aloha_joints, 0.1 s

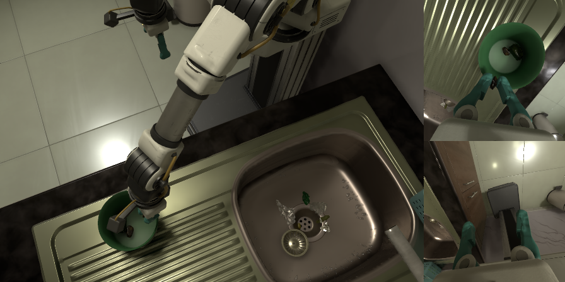R joints -33 19 9 117 -4 44 44, 335 60 1064, 0 0 -100, 0 -100 0, 72. L joints 31 48 9 87 -13 30 -7, 535 396 983, 24 11 -97, 15 -99 -8, 8. Torso joints 763. Camera 494 602 1780, -19 -33 -92, -87 49 1
[0.543, 0.843, 0.159, 1.521, -0.235, 0.527, -0.122, 0.11, -0.573, 0.326, 0.158, 2.044, -0.075, 0.775, 0.776, 1.00, 0.763]

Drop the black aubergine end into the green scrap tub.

[0.515, 0.977, 0.185, 1.356, -0.271, 0.581, -0.081, 0.09, -0.573, 0.325, 0.158, 2.044, -0.074, 0.777, 0.776, 1.00, 0.763]
